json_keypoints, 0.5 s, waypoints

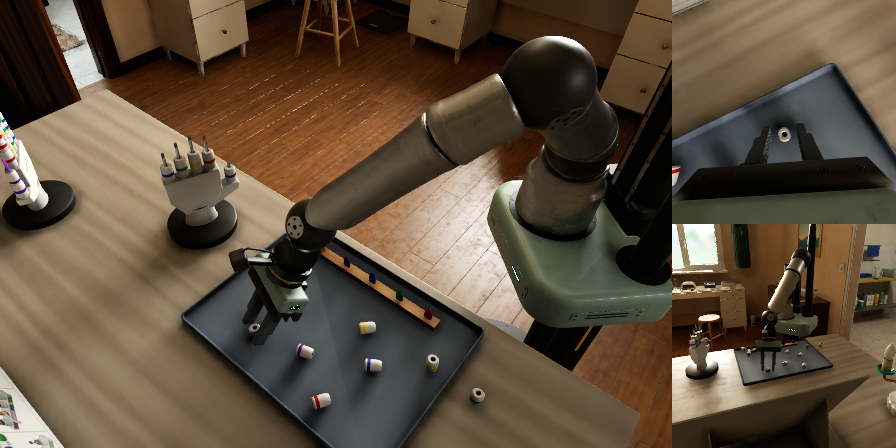R 623 204 22, 46 19 -87, 39 -92 0, 36. Base. Camera 531 684 743, -6 -70 -71, -100 8 1
{"arm": {"points": [567.9, 180.7, 126.4, 611.7, 229.7, 22.2, 633.7, 178.1, 22.3]}, "base": [0.0, 0.0, 0.000]}

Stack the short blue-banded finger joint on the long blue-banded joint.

{"arm": {"points": [567.9, 180.3, 126.9, 618.8, 212.7, 22.7, 626.6, 194.3, 22.7]}, "base": [-0.1, 0.1, 0.000]}
